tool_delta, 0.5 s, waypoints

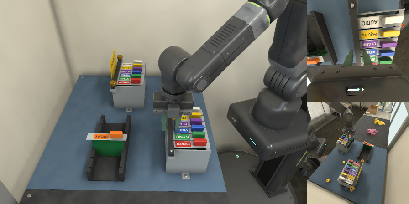R 56 518 497, -2 100 0, 100 2 -2, 28. Camera 650, 0 64 77, 100 -1 0

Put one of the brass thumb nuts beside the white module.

R547499457500503494514
